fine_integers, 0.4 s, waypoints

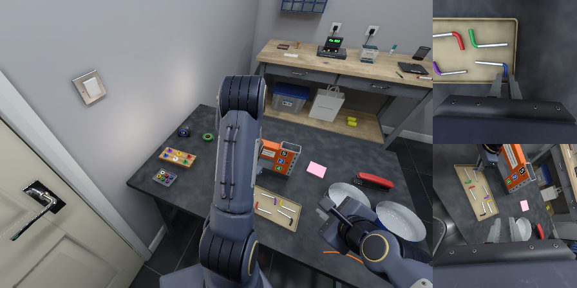R 343 221 254, 29 66 -70, 73 32 61, 17. L 255 499 28, 0 -1 -100, -64 77 0, 13. Camera -5 81 730, 20 69 -70, 96 -28 0
34281,22114,25447,-13423,-25046,-11985,1662,25509,49923,2825,10673,-29523,81,1286

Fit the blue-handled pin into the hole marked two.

34275,22105,25449,-13422,-25045,-11987,1662,25549,49925,1882,10680,-29525,72,0
